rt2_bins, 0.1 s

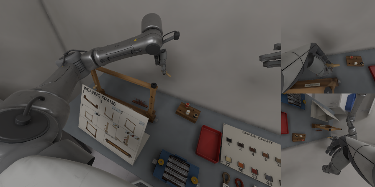R 604 -184 533, 82 9 -57, -33 89 -33, 45, tips 14 20 134, 25 81 136, 7 82 135, -11 44 71. L 634 165 341, -21 -35 -91, -91 -27 31, 2, tips 16 -37 134, 17 -61 135, 7 -48 68, -11 -46 60. Base. Head 27 48. Camera 126 36 735, 59 31 -75, 46 -89 0

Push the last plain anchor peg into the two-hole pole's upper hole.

0 128 128 128 128 128 128 145 128 128 128 128 128 128 128 128 128 128 128 128 120 148 131 116 132 142 255 128 128 128 128 128 128 128 128 128 128 128 128 128 128 128 128 128
